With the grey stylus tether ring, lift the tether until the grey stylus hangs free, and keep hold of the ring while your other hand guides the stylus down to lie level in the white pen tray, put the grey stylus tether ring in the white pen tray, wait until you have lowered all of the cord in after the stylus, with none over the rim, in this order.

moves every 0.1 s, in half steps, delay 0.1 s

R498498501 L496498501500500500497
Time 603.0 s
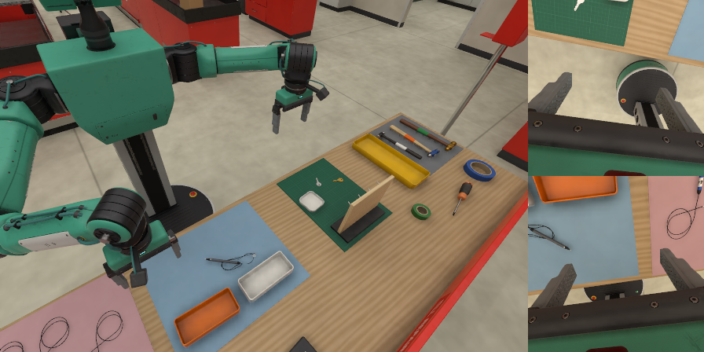C547 R443649311499600500420500440110e357629323 L527626424500600500420500439110e529606510

L495502495
L491508484500502500493e502490484
R496498499 L485520468500506500500e504490476
L479530450500508500490e506500458
L475542432500510500500e506508438
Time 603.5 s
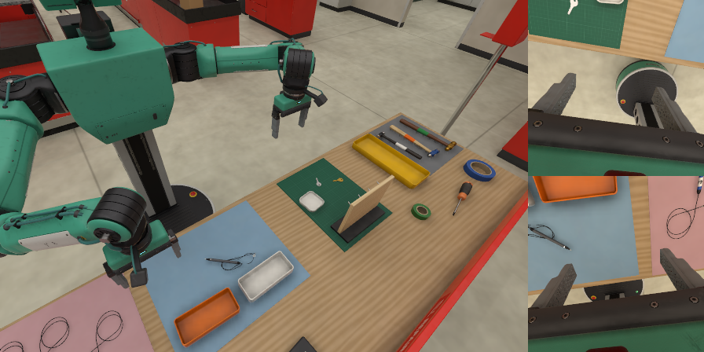C547 R443649311499600500420499440110e357629323 L526630419500600500419500442091e530604507

L472550419500512500491
L469554415499512498500
L467556414499512498490
L467556414498514500500
L467556412498514500490
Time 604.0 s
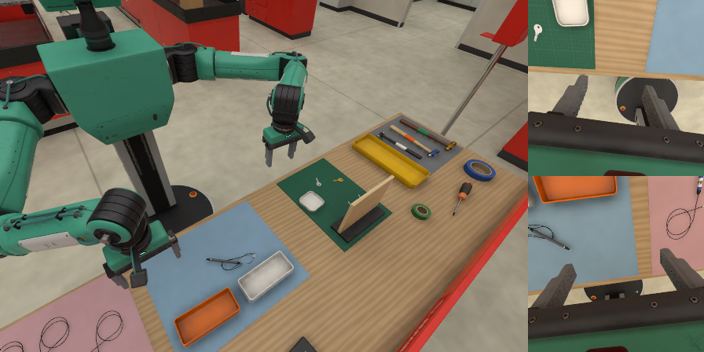C547 R443649311499600500420499440110e358629323 L519644397500600500413500451071e531608489

L467556412500514500500
L469556413500512500490
L470556411498512500500
L469556413498514500490
L467556412498514500500
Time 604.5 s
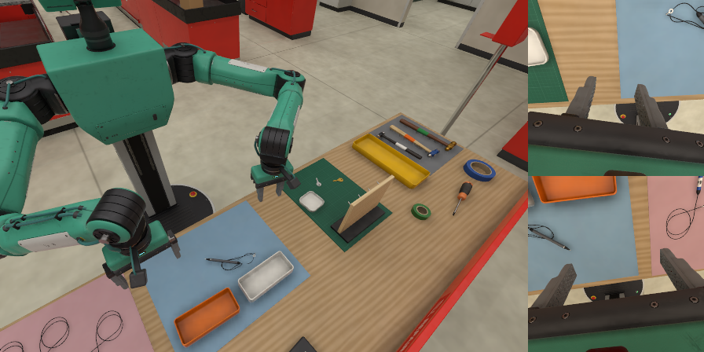C547 R443649311499600500420499440110e357629323 L512660373500600501408500462042e527614466

L469556415498512500490
L469556415498512500500
L471556415498514500494
L473556424499514498500
L478556437499514498500
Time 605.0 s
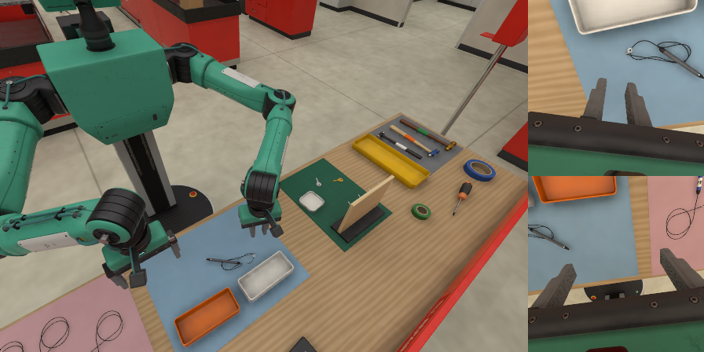C547 R442649311499600500420500440110e357629323 L504675349499600501404500474025e517621444

L485554458498512500500
R499498504 L491548475498510500500
L498536491498508500500
L498524500498506500500
L500512502498504500500
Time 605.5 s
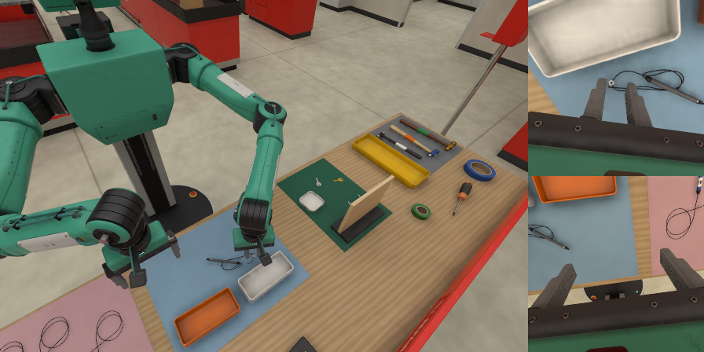C547 R442649311499600500420500440110e357629323 L501688341500600501401500483025e510626433

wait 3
L500498502
hold
L499496504
hold
hold
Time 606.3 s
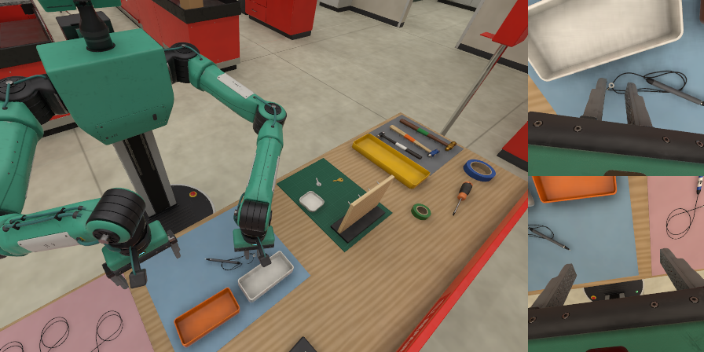C547 R442649311499600500420500440110e357629323 L501689341500600500401500484025e510627434

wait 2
L501502502
L501506502500498500500
L503508503
L501508502
L503508505500498500500
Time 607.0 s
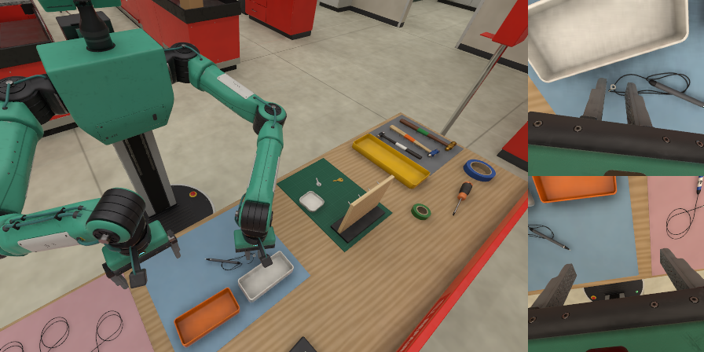C547 R442649311499600500420500440110e357629323 L502691341500600500401500484025e510628434

L501508504
L501508502
L500508502
L500508502
L500506502
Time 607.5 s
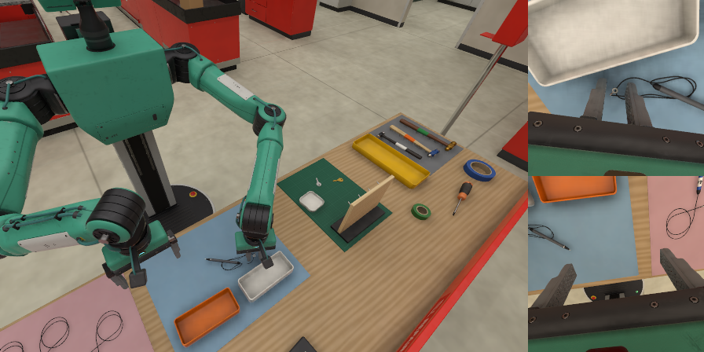C547 R442649311499600500420500440110e357629323 L503693341500600500402500483025e510629434

L500504502
L498502501
L498506501
L500498502
hold
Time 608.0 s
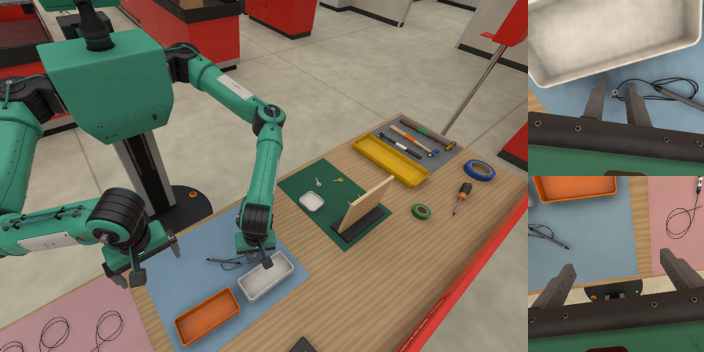C547 R442649311499600500420500440110e357629323 L503694341500600500402500483025e509630434

hold
hold
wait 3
L498500501500500500497
hold
L498500501500500500497
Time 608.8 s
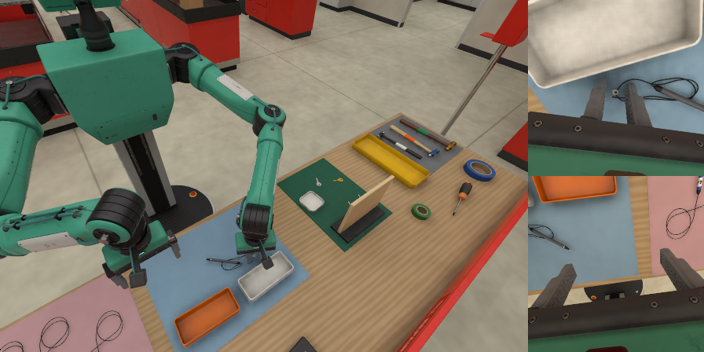C547 R442649311499600500420500440110e357629323 L503694341500600500402500483022e509630434

hold
L500500502500500500497
hold
L500500502500500500497
hold
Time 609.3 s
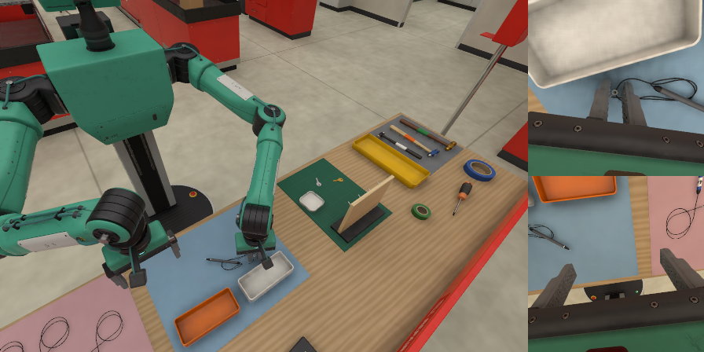C547 R442649311499600500420500440110e357629323 L503694341500600500402500483016e509630434

L500500502500500500497
hold
L500500502500500500497
hold
hold
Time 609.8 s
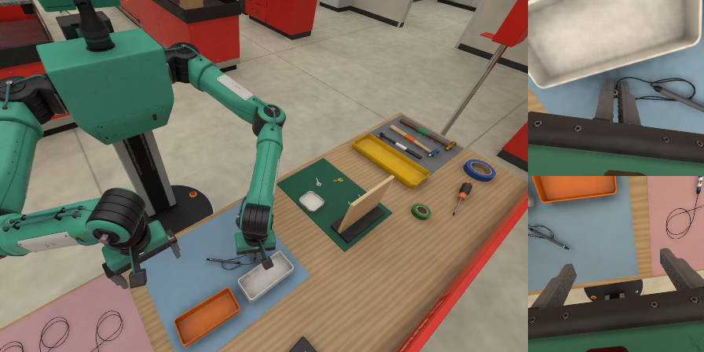C547 R442649311499600500420500440110e357629323 L503694341500600500402500483007e509630434

hold
L500500502500500500497
hold
L497506503500500502506
hold
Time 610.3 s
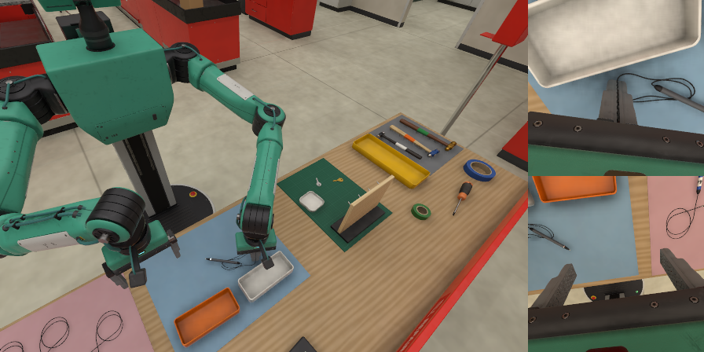C547 R442649311499600500420500440110e357629323 L503693341500600500402500482002e509629434

L497502503500500500500
hold
hold
hold
hold
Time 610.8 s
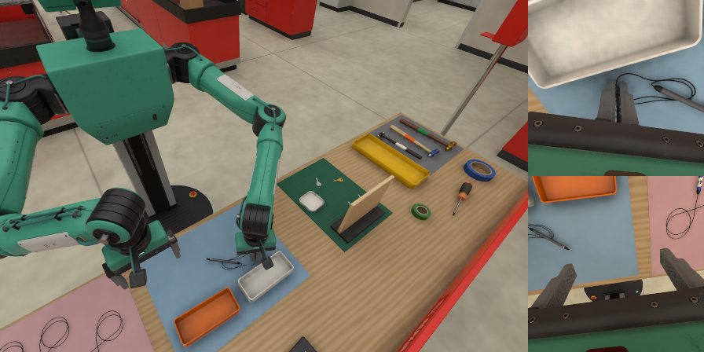C547 R442649311499600500420500440110e357629323 L503694341500600500402500483003e509629434

hold
hold
hold
L497496503
hold
hold
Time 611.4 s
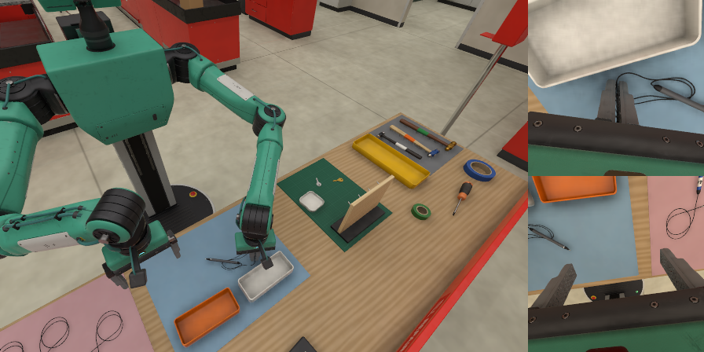C547 R442649311499600500420500440110e357629323 L502694341500600500402500483003e509629434

L500496502
L500498502
hold
hold
hold
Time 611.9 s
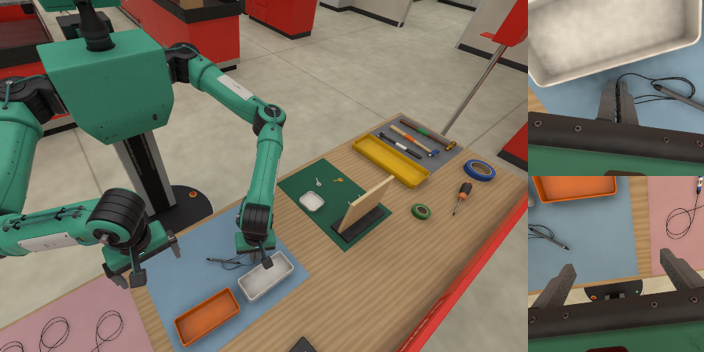C547 R442649311499600500420500440110e357629323 L503694341500600500402500483003e509629434

L497496503
L497494505
L499494506
L501494506
L499496506
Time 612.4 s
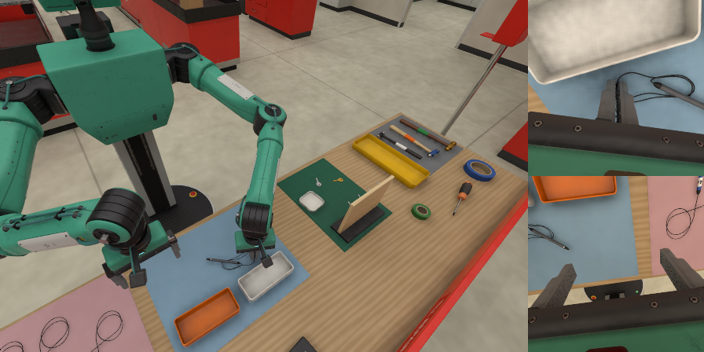C547 R442649311499600500420500440110e357629323 L502693342500600500402500483003e510629434

hold
hold
L500498502500500500497
hold
hold
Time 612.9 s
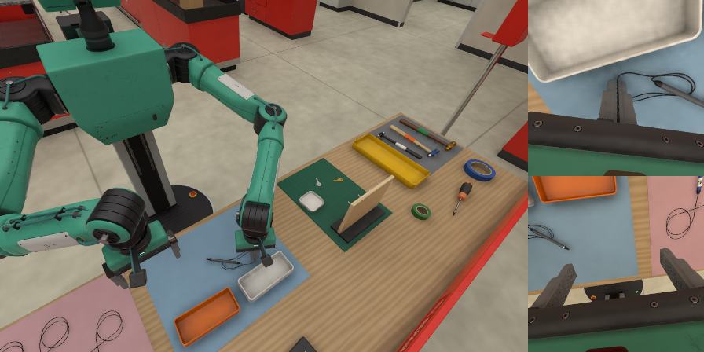C547 R442649311499600500420500440110e357629323 L502693343500600500402500483001e510629435

hold
hold
hold
hold
hold
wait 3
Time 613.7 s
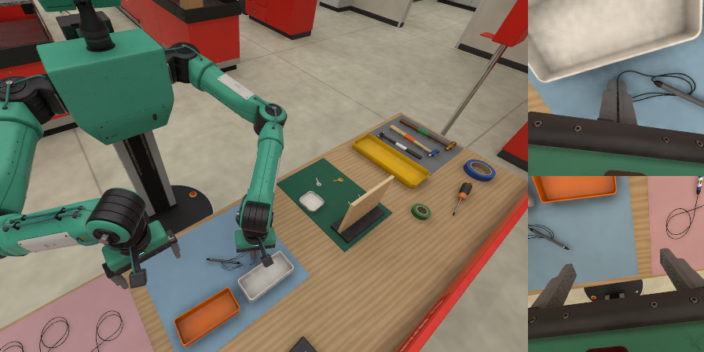C547 R442649311499600500420500440110e357629323 L502693342500600500402500483000e510629435

hold
hold
hold
hold
hold
hold
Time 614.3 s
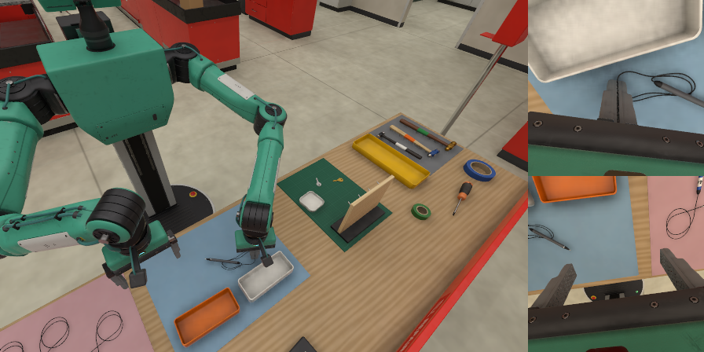C547 R442649311499600500420500440110e357629323 L502693342500600500402500483000e510629435

hold
hold
hold
hold
hold
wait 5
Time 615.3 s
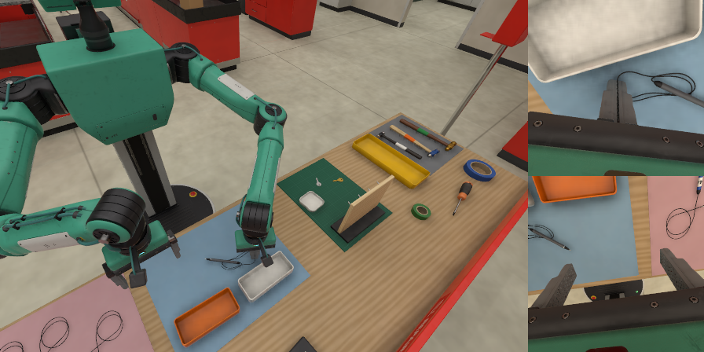C547 R442649311499600500420500440110e357629323 L502693342500600500402500483000e510629435

hold
hold
hold
hold
hold
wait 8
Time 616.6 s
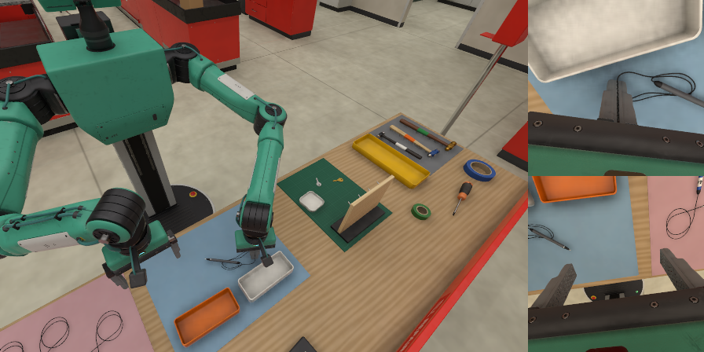C547 R442649311499600500420500440110e357629323 L502693342500600500402500483000e510629435

hold
hold
hold
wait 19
L498498501500500500514
L498498501500500500509
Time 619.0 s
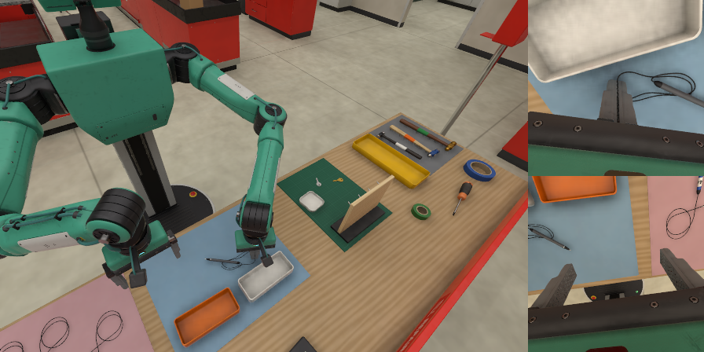C547 R442649311499600500420500440110e357629323 L502693342500600500402500483000e510629435

L498498501
L497498503
L497498505
L498498508
hold
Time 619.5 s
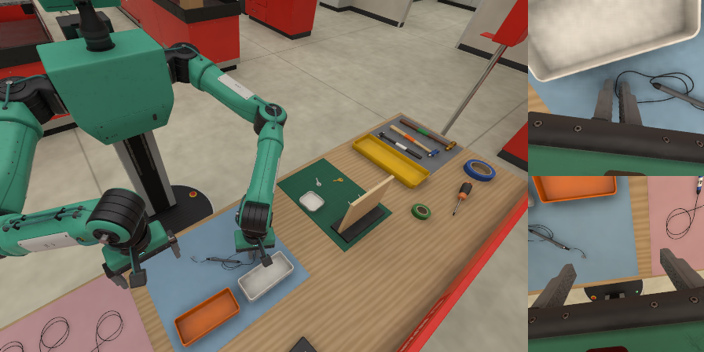C547 R442649311499600500420500440110e357629323 L502693343500600500402500483009e510629435

hold
hold
hold
hold
hold
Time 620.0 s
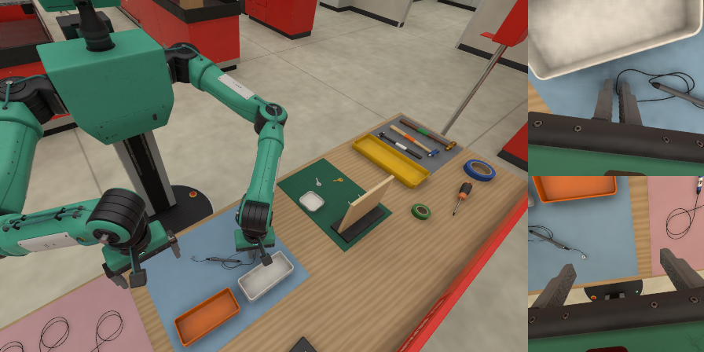C547 R442649311499600500420500440110e357629323 L502693343500600500402500483009e511629435

hold
hold
hold
hold
hold
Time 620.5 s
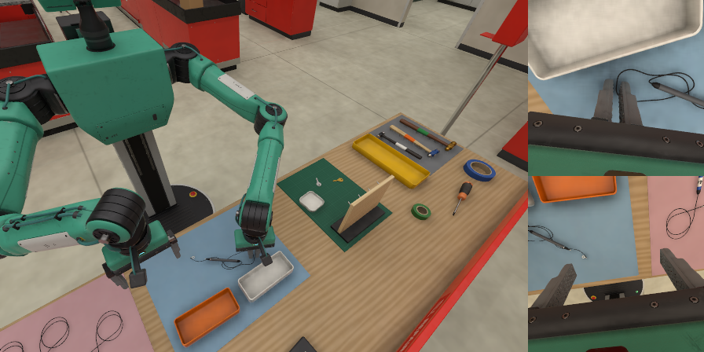C547 R442649311499600500420500440110e357629323 L502693343500600500402500483009e511629435

hold
hold
hold
hold
hold
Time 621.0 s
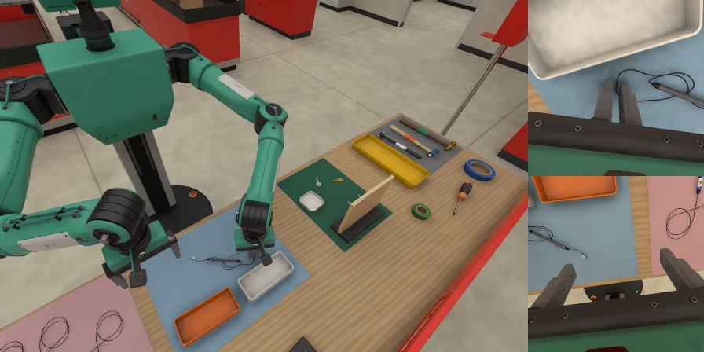C547 R442649311499600500420500440110e357629323 L502693343500600500402500483009e511629435

hold
hold
R501502506500496500497 L498490501
R502506509500492500491e500490498 L497478503
R505510515500484500500e497482495 L499464504
